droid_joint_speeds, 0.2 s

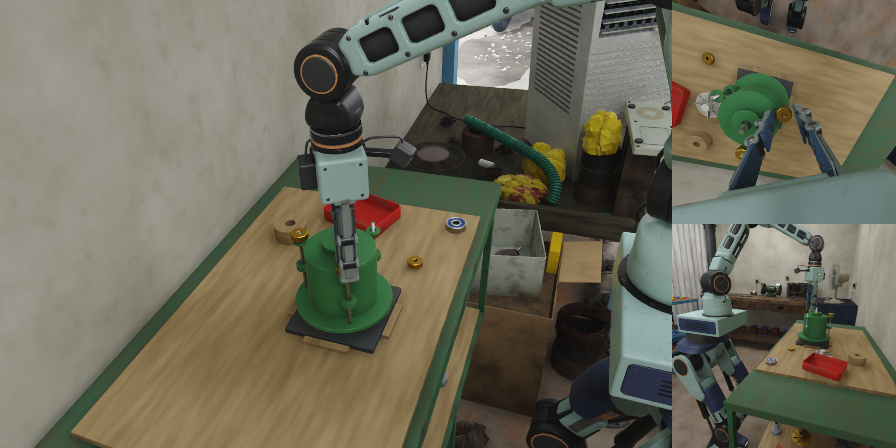R joints -62 26 -55 103 23 64 150, 463 149 177, 0 0 -100, -49 87 0, 35. Torso joints 375. Base. Camera 203 735 683, 35 -75 -57, -92 -37 -7

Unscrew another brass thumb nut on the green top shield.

[0.02, 0.02, 0.01, -0.01, 0.01, 0.00, -0.01, 0.75, 0.000, 0.000, 0.000, 0.00]
